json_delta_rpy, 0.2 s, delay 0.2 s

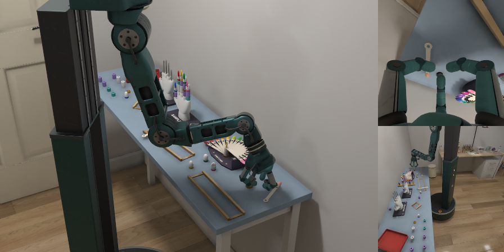R 490 19 823, 7 20 -98, -71 70 9, 24, tips 0 -21 136, 17 10 136, -17 10 136. Base. Camera 444 -1397 1870, -12 85 -50, 99 13 -1

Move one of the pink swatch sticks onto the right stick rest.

{"arm": {"position": {"x": -0.4, "y": 1.1, "z": -0.2}, "rotation": {"roll": -1.1, "pitch": 0.2, "yaw": 0.3}, "grip": 0.14, "thumb": {"thumb_x": 0.0, "thumb_y": -0.9, "thumb_z": 0.0}}}
